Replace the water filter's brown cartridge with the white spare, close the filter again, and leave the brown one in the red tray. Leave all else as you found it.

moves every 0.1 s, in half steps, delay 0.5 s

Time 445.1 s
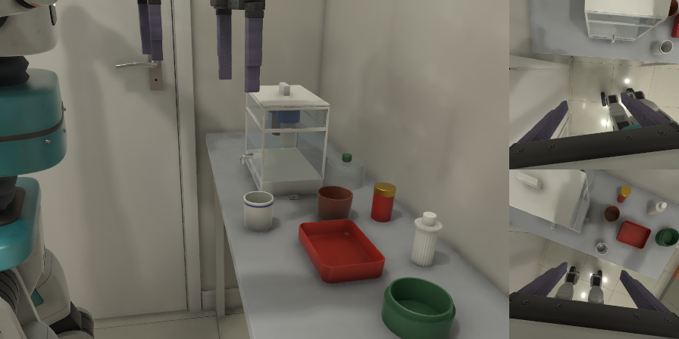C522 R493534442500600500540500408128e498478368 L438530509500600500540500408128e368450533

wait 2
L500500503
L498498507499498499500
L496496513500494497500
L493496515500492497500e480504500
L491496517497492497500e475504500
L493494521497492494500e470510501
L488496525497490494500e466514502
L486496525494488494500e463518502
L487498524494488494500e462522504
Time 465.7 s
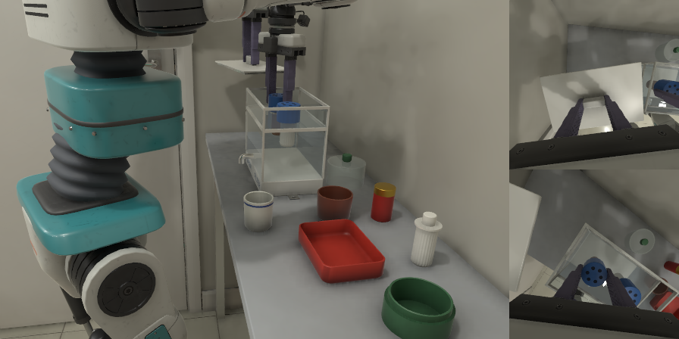C522 R516560517500600500561500421054e534489444 L497540572500600500542500409049e422474561

hold
R502500500500500500515
hold
hold
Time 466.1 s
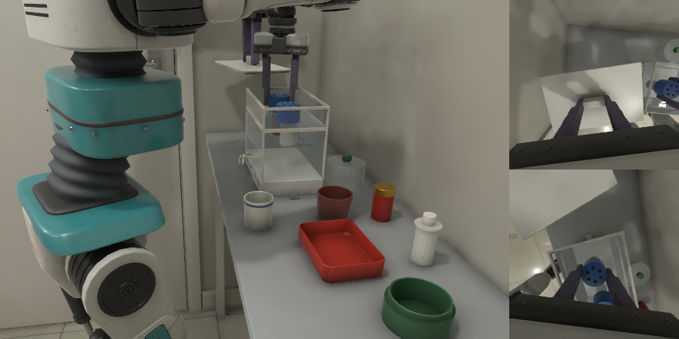C522 R516560517500600500599500483054e534490444 L497540572500600500542500409049e422474561

hold
R498500500500506500500
R498500500500532500500
R500500500500562500500
R500500500500584500500
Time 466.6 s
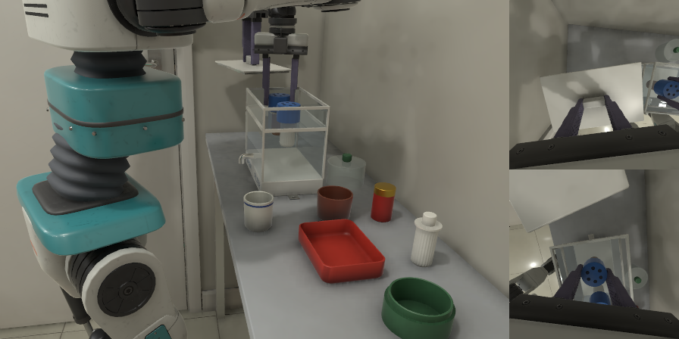C522 R516559517500600500599500489060e534490444 L497540572500600500542500409049e422474561

R500500500500598500500
R498500500500604500500e498486502
R500500500500606500500
R500498500500606500500
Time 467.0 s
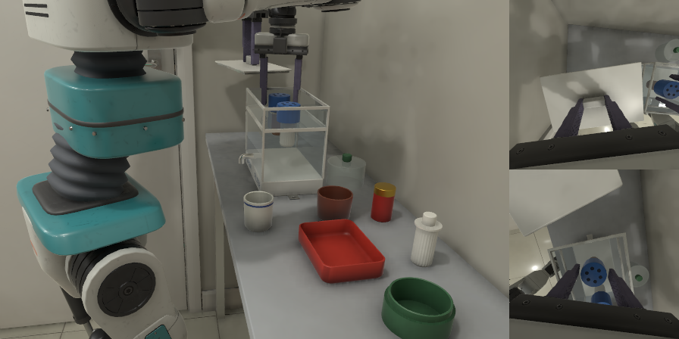C522 R516560517500600500599500483069e534490444 L497540572500600500542500409049e422474561

R500498500500606500500
R500500500500604500500
R498500500500604500500
R498500500500606500500
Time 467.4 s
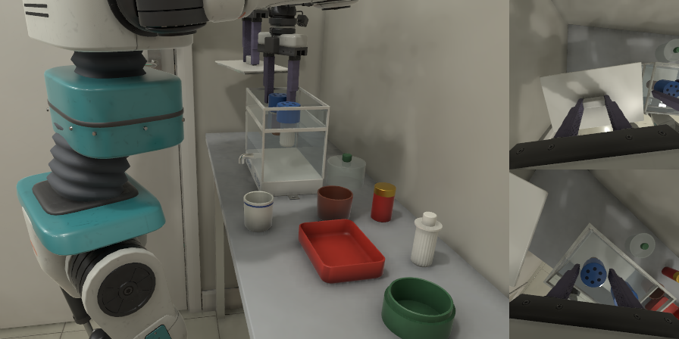C522 R516560517500600500559500420069e534489444 L497540572500600500542500409049e422474561

R500500500500606500500
R500500500500606500500
R500500500500606500500
R500500500500604500500
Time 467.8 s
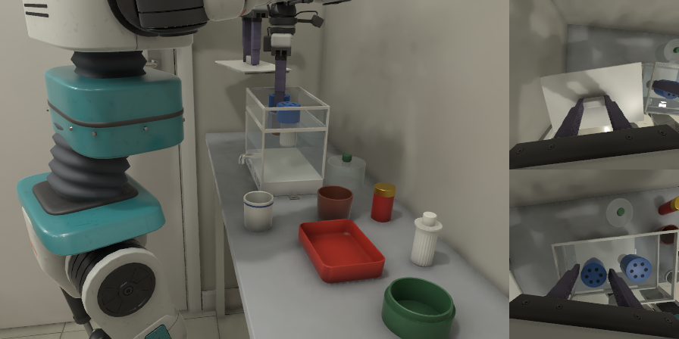C522 R516559517500600500483500401069e534487444 L497540572500600500542500409049e422474561

R500500500500604498500
R500500500500606498500
R500500500500606500500
R500500500500604500500e496484499
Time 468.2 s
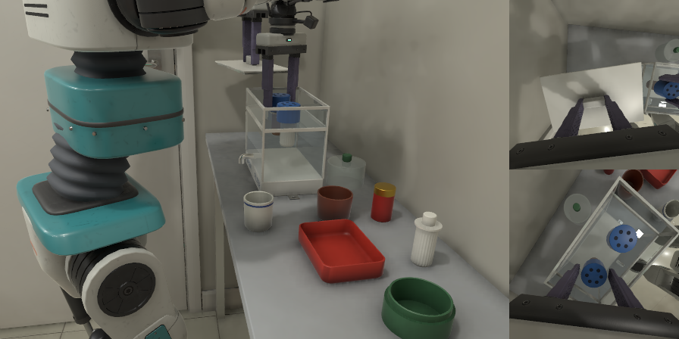C522 R516560517500600500423500436069e533486444 L497540572500600500542500409049e422474561

R500500500500604500500
R498498500500606500500
R500500500500606500500
R500500500500606500500
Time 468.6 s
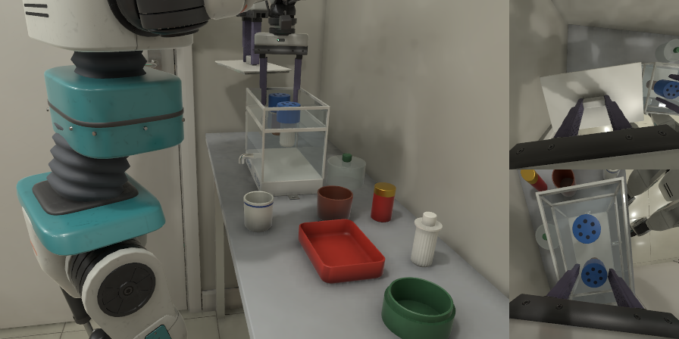C522 R516560517500600500402500522069e533484444 L497540572500600500542500409049e422474561

R500500500500606500500
R500498500500604500500
R500498500500602500500
R500500500500588500500
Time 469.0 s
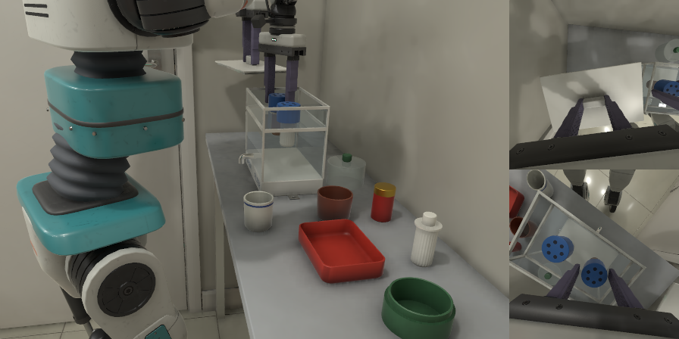C522 R516560517500600500448500585069e532481444 L497540572500600500542500409049e422474561

R498500500500566500500
R500500500500538500500
R500500500
hold
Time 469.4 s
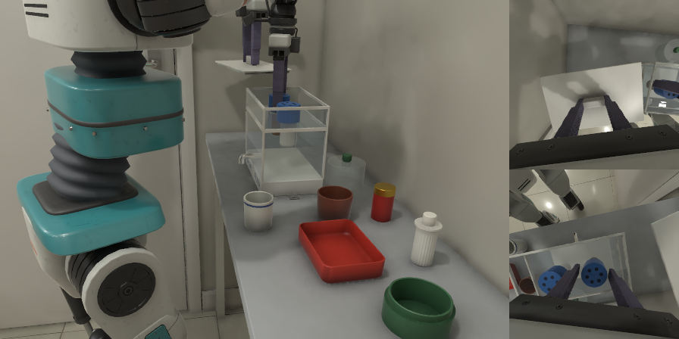C522 R516560517500600500516500599069e532479444 L497540572500600500542500409049e422474561

R500500500500498500460
R500500500500498500460
R500500500500500500460
hold
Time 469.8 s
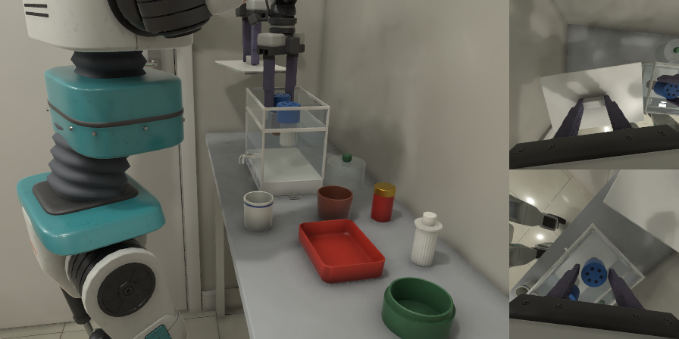C522 R516559517500600500570500572069e531477445 L497540572500600500542500409049e422474561

R500500500500500500490
R500500500500500500490
R500500500500494500490
R500500500500468500500
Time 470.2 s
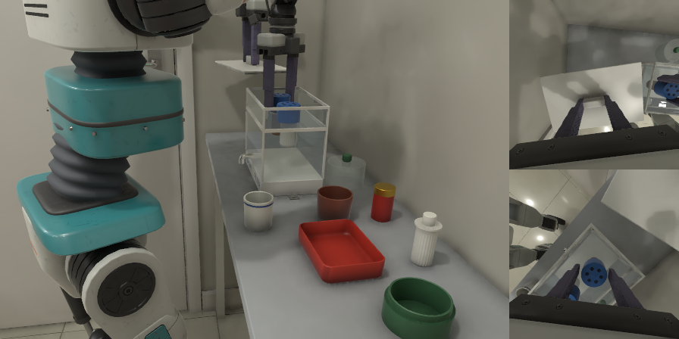C522 R516560517500600500570500572069e531477445 L497540572500600500542500409049e422474561

R500500500500438500500
R500500500500412500500
R500500500500398500500
R500500500500392500500
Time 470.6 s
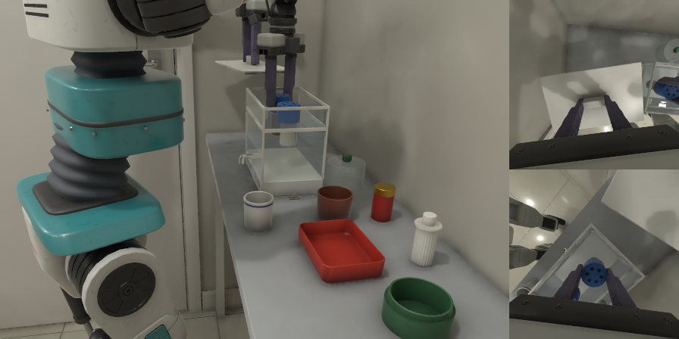C522 R516560517500600500569500572054e531477445 L497540572500600500542500409049e422474561

R500500500500392500500
R500500500500392500500
R500500500500392500500
R500500500500390500500
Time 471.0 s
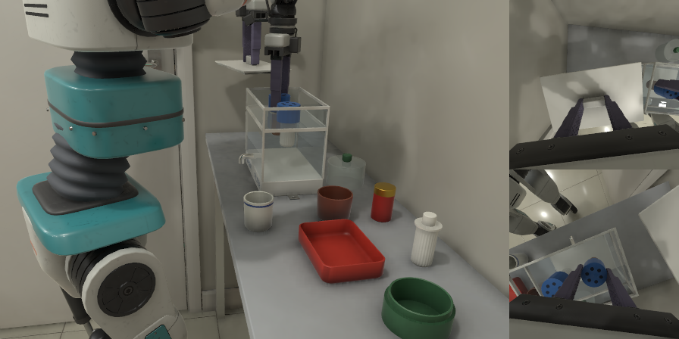C522 R516559517500600500533500594054e532479444 L497540572500600500542500409049e422474561

R500500500500390500500e500500498
R500500500500392500500
R500500500500392500500
R500500500500392500500
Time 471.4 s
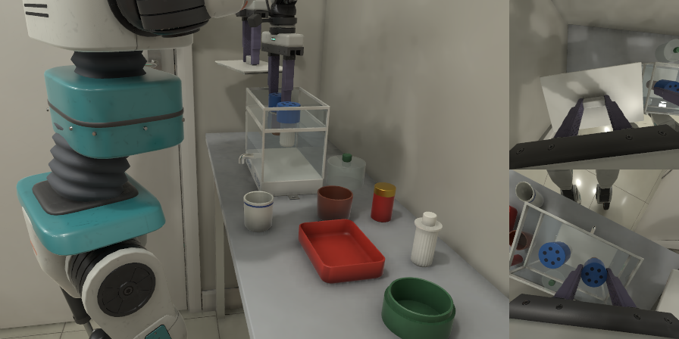C522 R516559517500600500454500589054e532482444 L497540572500600500542500409049e422474561

R500500500500390500500
R500500500500390500500
R500500498500392500500
R500500500500392500500
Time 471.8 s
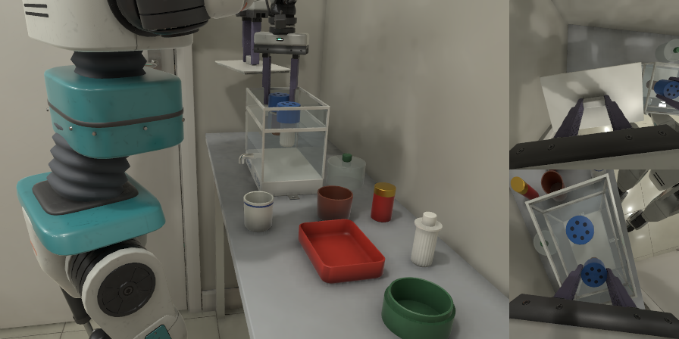C522 R516559517500600500403500525054e533483444 L497540572500600500542500409049e422474561

R500500500500390500500
R500500500500390500500
R500500500500392500500
R500500500500392500500
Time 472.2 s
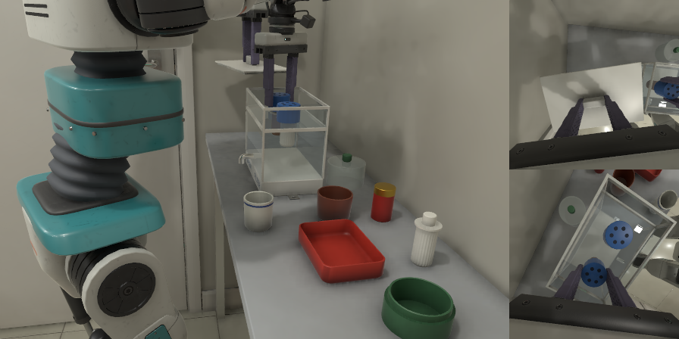C522 R516559517500600500422500437054e533486444 L497540572500600500542500409049e422474561

R500500500500392500500
R500500500500390500500
R500500500500390500500
R500500500500392500500
